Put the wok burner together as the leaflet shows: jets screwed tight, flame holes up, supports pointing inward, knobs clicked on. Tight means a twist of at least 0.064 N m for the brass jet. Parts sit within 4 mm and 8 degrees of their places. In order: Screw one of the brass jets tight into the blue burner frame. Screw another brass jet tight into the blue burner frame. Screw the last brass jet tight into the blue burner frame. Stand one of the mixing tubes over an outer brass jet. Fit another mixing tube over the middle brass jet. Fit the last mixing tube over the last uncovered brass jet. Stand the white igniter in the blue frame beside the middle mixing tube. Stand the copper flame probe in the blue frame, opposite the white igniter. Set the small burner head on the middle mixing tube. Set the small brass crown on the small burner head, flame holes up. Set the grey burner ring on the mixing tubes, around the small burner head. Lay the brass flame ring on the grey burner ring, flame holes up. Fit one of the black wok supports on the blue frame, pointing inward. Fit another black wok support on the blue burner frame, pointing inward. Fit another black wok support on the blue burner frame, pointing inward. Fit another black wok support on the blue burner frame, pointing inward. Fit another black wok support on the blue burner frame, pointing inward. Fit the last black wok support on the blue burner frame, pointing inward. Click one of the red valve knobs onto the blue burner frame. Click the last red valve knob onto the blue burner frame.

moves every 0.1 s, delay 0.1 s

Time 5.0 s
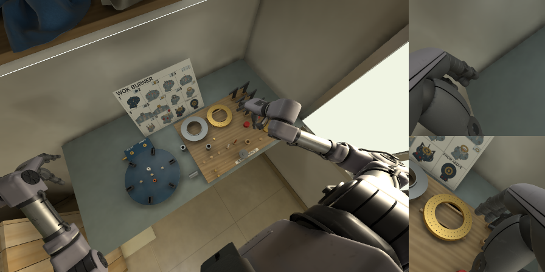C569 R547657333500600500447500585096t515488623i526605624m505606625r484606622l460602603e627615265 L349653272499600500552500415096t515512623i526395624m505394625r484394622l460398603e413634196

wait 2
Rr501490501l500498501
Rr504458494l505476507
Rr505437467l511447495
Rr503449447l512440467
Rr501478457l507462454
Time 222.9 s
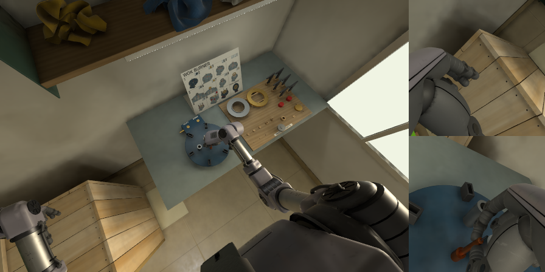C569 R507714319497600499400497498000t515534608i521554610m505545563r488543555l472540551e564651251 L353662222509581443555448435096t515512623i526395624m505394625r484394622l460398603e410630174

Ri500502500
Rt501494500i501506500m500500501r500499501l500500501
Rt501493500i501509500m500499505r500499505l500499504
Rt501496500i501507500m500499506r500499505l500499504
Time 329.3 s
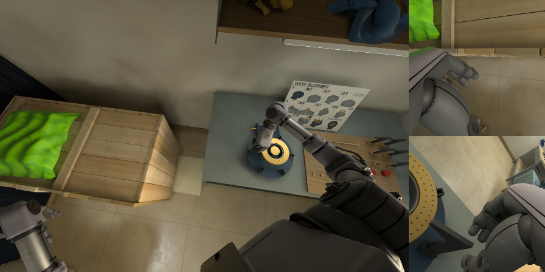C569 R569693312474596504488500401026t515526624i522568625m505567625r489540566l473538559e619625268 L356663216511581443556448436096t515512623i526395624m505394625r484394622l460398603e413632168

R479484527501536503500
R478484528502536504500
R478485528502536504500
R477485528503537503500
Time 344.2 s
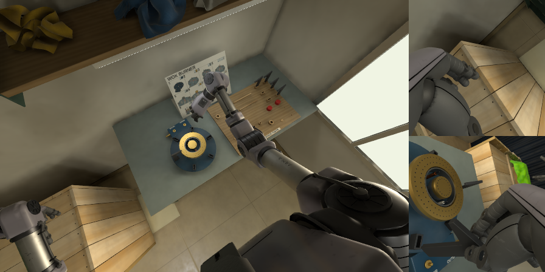C569 R487677349459589519457500409002t515537624i521555625m505554625r488543556l472540551e546631292 L355662216510581443556448436096t515512623i526395624m505394625r484394622l460398603e415630170

B496558499
B497552500
B497548500
B498541500
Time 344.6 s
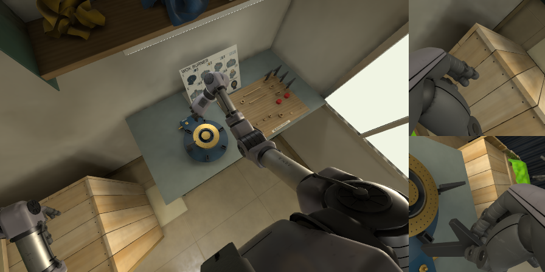C569 R483679349459589519457500410002t515537624i521555625m505554625r488543556l472540551e540633290 L351663217510581443556448435096t515512623i526395624m505394625r484394622l460398603e408632169

B498533500
B499525500
B499517500
B500509499
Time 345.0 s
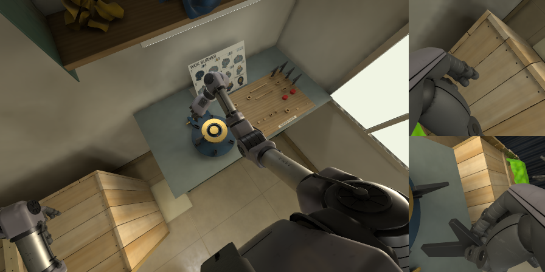C569 R484678352459589519457500410002t515537624i521555625m505554625r488543556l472540551e541632294 L352663220510581443556448436096t515512623i526395624m505394625r484394622l460398603e410631173

hold
hold
hold
hold
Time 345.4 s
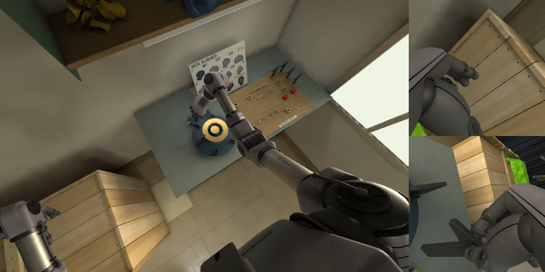C569 R488678351459589520456500410002t515537624i521555625m505554625r488543556l472540551e544632291 L354663220509581443555448435096t515512623i526395624m505394625r484394622l460398603e411631171

hold
R500501500
R502511501500498500500
R503522502499496500500
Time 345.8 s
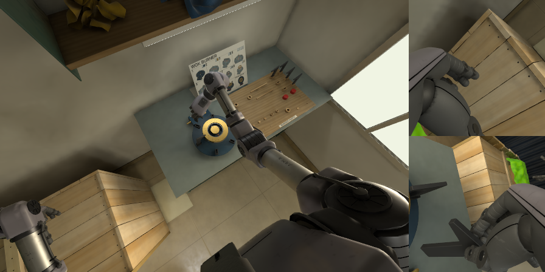C569 R488679351459589519457500410002t515537624i521555625m505554625r488543556l472540551e544632291 L354662220509581443555448435096t515512623i526395624m505394625r484394622l460398603e411631171

R503529503499495500500
R503530503499496500500
R502525501
R501516500500499500500
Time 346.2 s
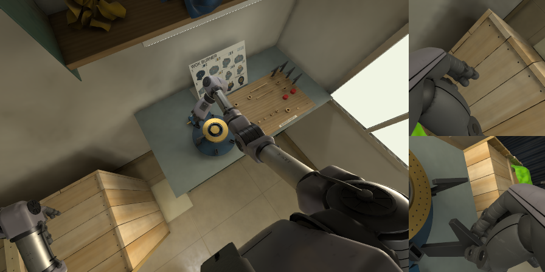C569 R489691351458589515462498407002t515537624i521555625m505554625r488543556l472540551e541628295 L354662220509581443555448435096t515512623i526395624m505394625r484394622l460398603e411631171

R500508500
hold
hold
hold
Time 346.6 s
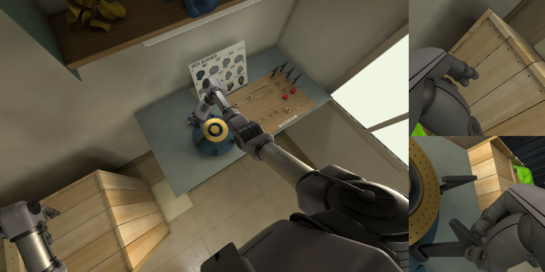C569 R489694351458589515463498407002t515537624i521555625m505554625r488543556l472540551e539625296 L354662220509581443555448435096t515512623i526395624m505394625r484394622l460398603e411631171

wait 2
R500500501
hold
R499501501
R500503501
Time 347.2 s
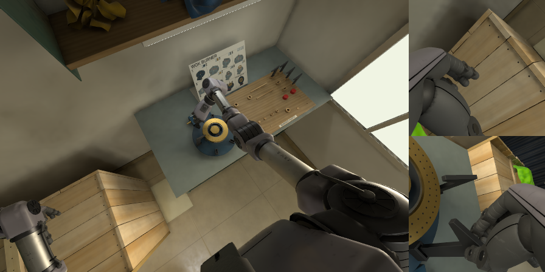C569 R489694352458589515463498407002t515537624i521555625m505554625r488543556l472540551e539625297 L354662220509581443555448435096t515512623i526395624m505394625r484394622l460398603e411631171

R500504500
R500504500t503527488i499483492m500486492l500501500
R500505500
R500505501
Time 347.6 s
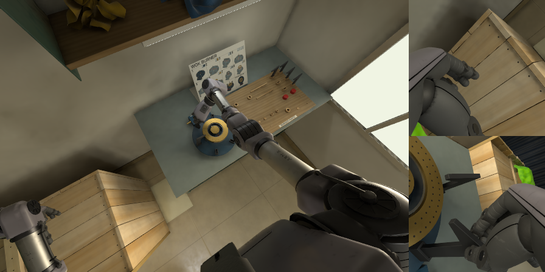C569 R489696352458589515463498407002t515537624i521555625m505554625r488543556l472540551e538624297 L354662220509581443555448435096t515512623i526395624m505394625r484394622l460398603e411631171

R500504500
R500505500
R500505500
R500505501
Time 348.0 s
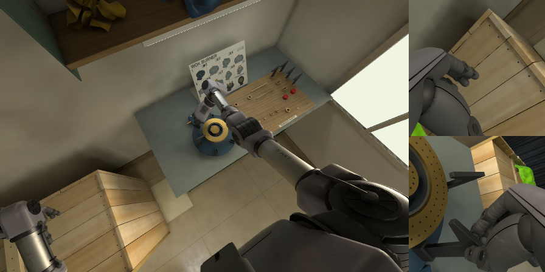C569 R489699352458589515463498407002t515537624i521554625m505554625r488543556l472541551e537622299 L354662220509581443555448435096t515512623i526395624m505394625r484394622l460398603e411631171

R500504501501500500500
R500504500
R500505500
R500505500
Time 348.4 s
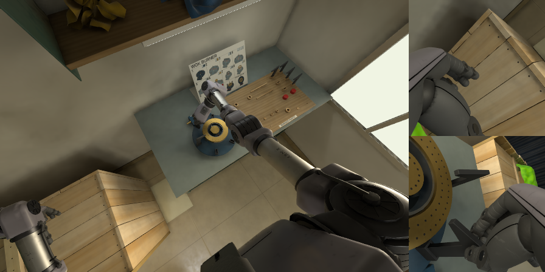C569 R489701351458589516463499407002t515537624i521554625m505554625r488543556l472541551e536620300 L354663219509581443555448435096t515512623i526395624m505394625r484394622l460398603e411631171

R500503501e491478513
R501503498e492481512
R500499499e503509495
Re506519490
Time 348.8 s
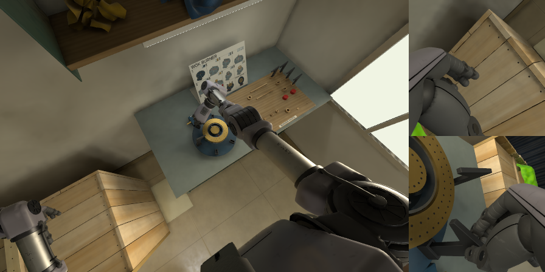C569 R489702352457589516463499407002t515537624i521554625m505554625r488543556l472541551e533613304 L354663220509582443555448435096t515512623i526395624m505394625r484394622l460398603e411631171

hold
hold
hold
R500500500
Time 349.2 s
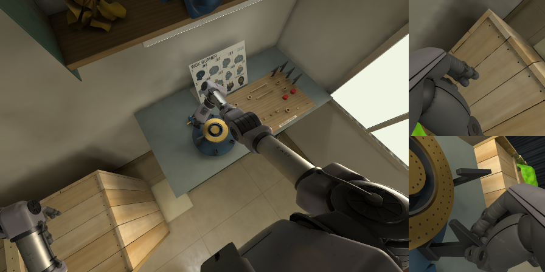C569 R489701352458589516463499407002t515537624i521554625m505554625r488543556l472541551e535618302 L354663220509581443555448435096t515512623i526395624m505394625r484394622l460398603e411631171

R500500501t502516494i499491496m500492496
Rt500502500i500499500m500499500
Rt500499500i500501500m500501500
hold
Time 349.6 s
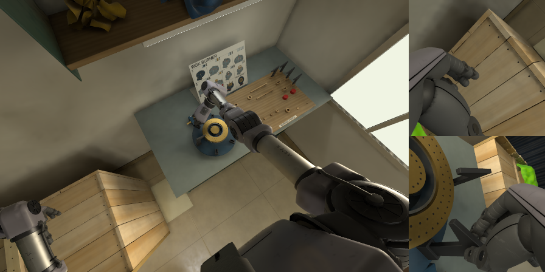C569 R489701352458589516463499407005t515535624i521556626m505555625r488543556l472541551e535617302 L354663220509581443555448435096t515512623i526395624m505394625r484394622l460398603e411631171

Rt500500499i500501499m500501499
Rt500500499i500501500
Rt500496500i500504500m500504500
Rt500492500i501509500m500510500r500498504l500498503
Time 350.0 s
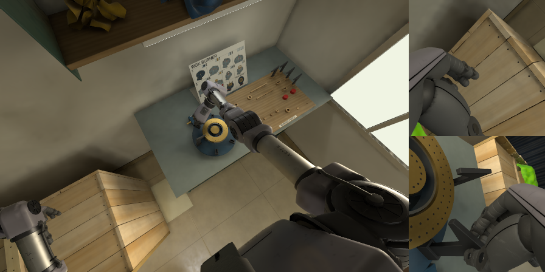C569 R489701352458589516463499407007t515534624i521557625m505556625r488543556l472541551e535617302 L354663220509581443555448435096t515512623i526395624m505394625r484394622l460398603e411631171

Ri501508500m500508501r500497506l501497505
Rt500497500r500498508l501498506
Ri500501500l500499505
Rr500500504
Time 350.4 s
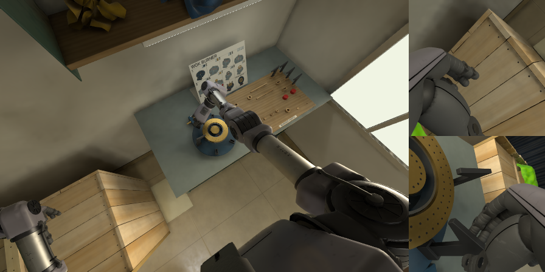C569 R489701352458589516463499407022t515528624i522565625m505565626r489540564l473538557e535617302 L354663220509581443555448435096t515512623i526395624m505394625r484394622l460398603e411631171

Rl500500502
hold
Re501504498
hold
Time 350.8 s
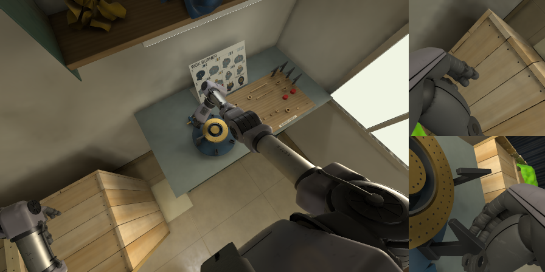C569 R489701352458589516463499407022t515528624i522565625m505565626r489540566l473538559e535617302 L354663220509581443555448435096t515512623i526395624m505394625r484394622l460398603e411631171

R500496500
R500486501500501500500
R504480503499506499500t500498500i500503500m500503499
R510478508498516497500
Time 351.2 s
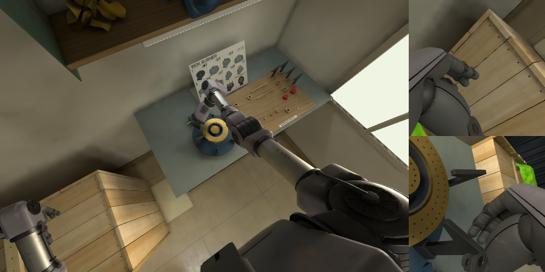C569 R489697352458589516461499408022t515528624i522565625m505565626r489540566l473538559e537622299 L354662220509581443555448435096t515512623i526395624m505394625r484394622l460398603e411631171

R516479514497526495500i500502500m500502500
R521483517496533495500
R522486520495537495500
R522488522494538495500
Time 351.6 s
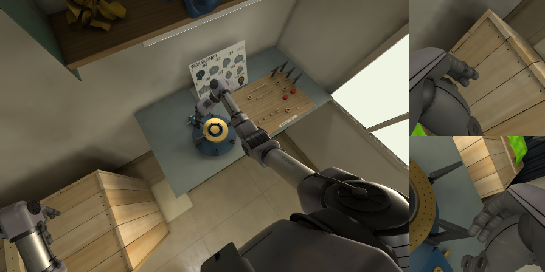C569 R498689359476593526424499435027t515526624i522568625m505568625r489540566l473538559e551634290 L354662220510581443555448435096t515512623i526395624m505394625r484394622l460398603e411631171

R522487523493538496500
R523487522493538497500
R523488523493537498500
R522488523493537499500
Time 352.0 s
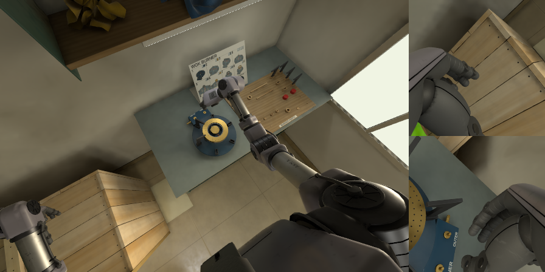C569 R507684368493597525402499478027t515526624i522568625m505567625r489540566l473538559e557636288 L354662220510582443555448435096t515512623i526395624m505394625r484394622l460398603e411631171

R524487523493538500500
R524488523492538501500
R524488524492538502500
R524487524493538503500
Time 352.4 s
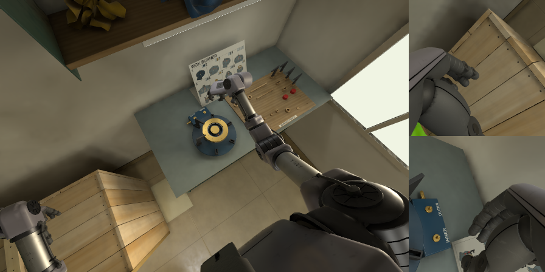C569 R517679377504599513405499532027t515526624i522568625m505567625r489540566l473538559e562636288 L354662220509581443555448435096t515512623i526395624m505394625r484394622l460398603e411631171

R523488522494536503500
R522489520495534504500
R519491518496529504500
R515493513497523503500
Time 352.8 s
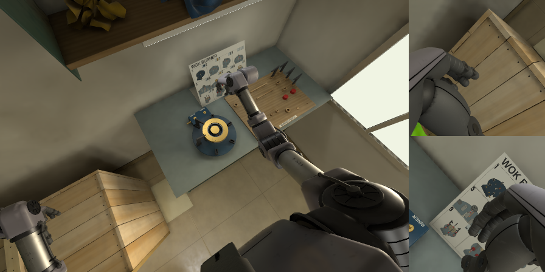C569 R527674386502600503433499574027t515526624i522568625m505567625r489540566l473538559e564635290 L354662220509581443555448435096t515512623i526395624m505394625r484394622l460398603e411631171

R510495510498516502500
R505498504
hold
hold
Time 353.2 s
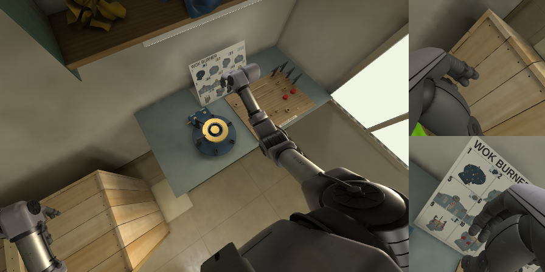C569 R530673389500600500448500585027t515526624i522568625m505567625r489540566l473538559e565634291 L354662220509581443555448435096t515512623i526395624m505394625r484394622l460398603e411631171

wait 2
R500500500
B500496500
B501489500
B502480500
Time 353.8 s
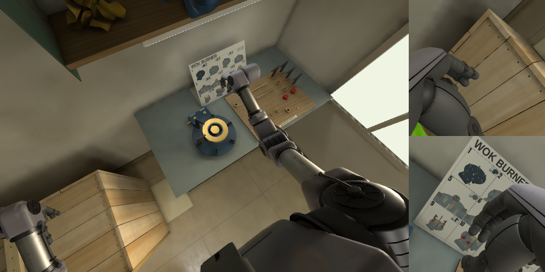C569 R531673389500600500448500585027t515526624i522568625m505567625r489540566l473538559e565634291 L354662220509581443555448435096t515512623i526395624m505394625r484394622l460398603e411631171

B502472500
B502464501
B503456501
B504449500
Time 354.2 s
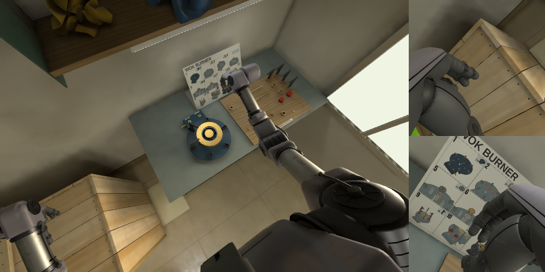C569 R534672392500600500447500585027t515526624i522568625m505567625r489540566l473538559e567633293 L358662222510581443556448435096t515512623i526395624m505394625r484394622l460398603e414631172

B505443500
B505437501
B505434501
B505430501
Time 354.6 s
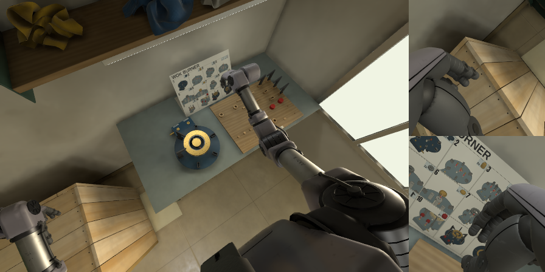C569 R535676396500600500447500585027t515526624i522568625m505567625r489540566l473538559e568637296 L360665225510581443556448435096t515512623i526395624m505394625r484394622l460398603e414634175

B505429500
B505426500
B506426501
B506429501
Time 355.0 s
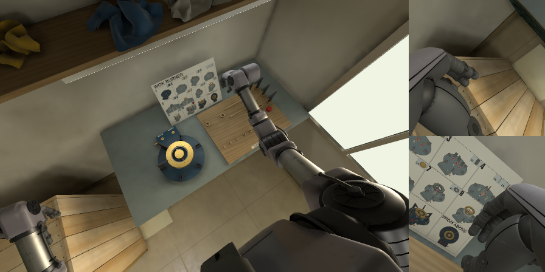C569 R539673393500600500448500585027t515526624i522568625m505567625r489540566l473538559e570634293 L363663224510582443555448435096t515512623i526395624m505394625r484394622l460398603e416632173

B506430501
B505434500
B504438500
B504441501
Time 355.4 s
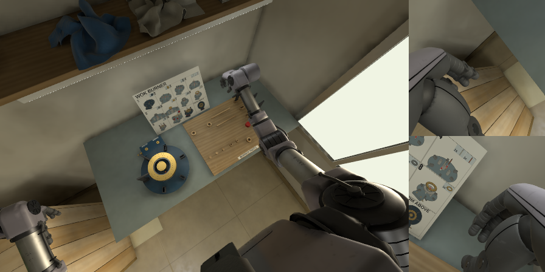C569 R535672392500600500448500585027t515526624i522568625m505567625r489540566l473538559e566633293 L358662223509581443555448435096t515512623i526395624m505394625r484394622l460398603e412631172

B504448501
B504455501
B503461500
B502470500
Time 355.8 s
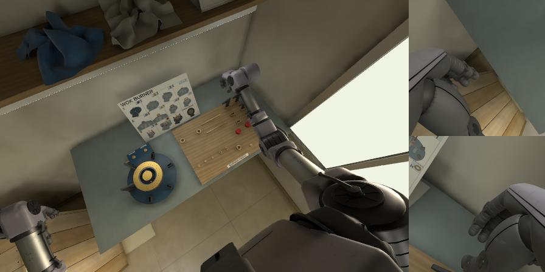C568 R533674392500600500447500585027t515526624i522568625m505567625r489540566l473538559e567635294 L358664222510581443555448435096t515512623i526395624m505394625r484394622l460398603e413633173

B501479500
B501488500
hold
hold
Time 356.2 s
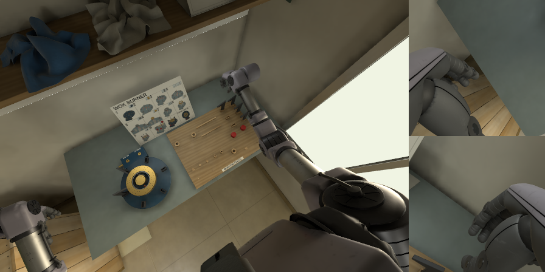C569 R529675389500600500447500585027t515526624i522568625m505567625r489540566l473538559e564636292 L354664218510581443556448435096t515512623i526395624m505394625r484394622l460398603e411633170

hold
hold
hold
hold
R500516499
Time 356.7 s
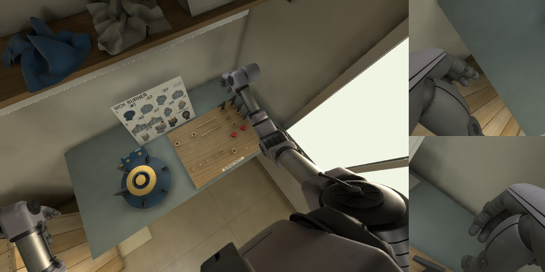C569 R528675389500600500447500585027t515526624i522568625m505567625r489540566l473538559e564636292 L354664218510581443556448435096t515512623i526395624m505394625r484394622l460398603e411633170

R500532498
R500544497
R500544498
R500539498
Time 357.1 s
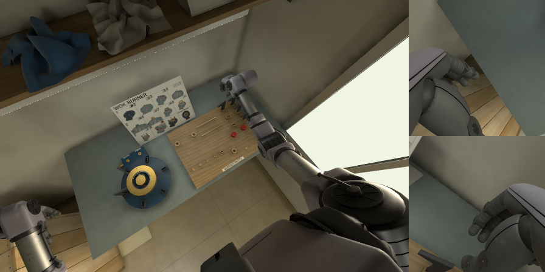C569 R528685388500600500447500585027t515526624i522568625m505567625r489540566l473538559e562637290 L354664218510581443556448435096t515512623i526395624m505394625r484394622l460398603e411633170

R501530498500501500500
R500517499
R500506500
hold
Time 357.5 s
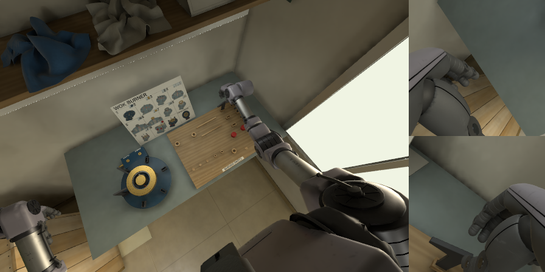C569 R528699388500600499447500585027t515526624i522568625m505567625r489540566l473538559e559637290 L354664218510581443556448435096t515512623i526395624m505394625r484394622l460398603e411633170

hold
R500508500
R500516500
R500520499
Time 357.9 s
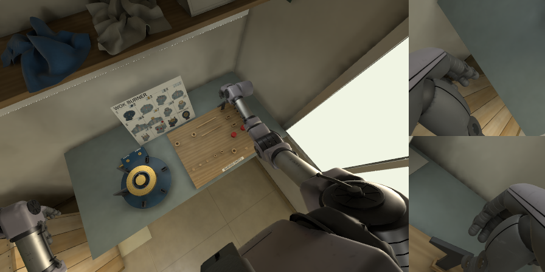C569 R529700388500600500447500585027t515526624i522568625m505567625r489540566l473538559e559637290 L354664218510581443556448435096t515512623i526395624m505394625r484394622l460398603e411633170

R500519500
R500516500
R499509500501500500500
hold
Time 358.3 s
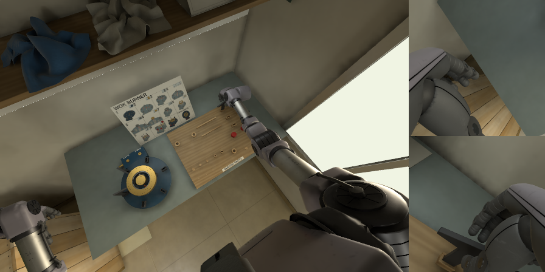C569 R529708388500600499447500585027t515526624i522568625m505567625r489540566l473538559e556635292 L354664218510581443556448435096t515512623i526395624m505394625r484394622l460398603e411633170

hold
R500500500
Rt500501500i500499500m500498500
Rt500504500i500496500m500495500
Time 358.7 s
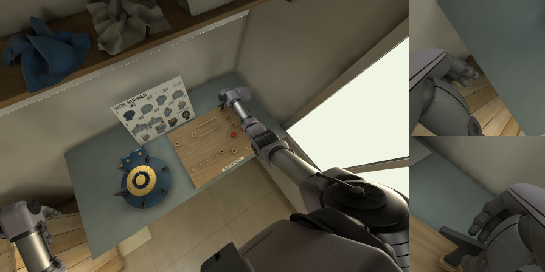C569 R529708388500600500447500585026t515526624i522568625m505567625r489540566l473538559e556635292 L354664218510581443556448435096t515512623i526395624m505394625r484394622l460398603e411633170

Rm500495500
Ri500496500m500495500
Rt500503501i500496500m500495500
Ri500496500m500495500
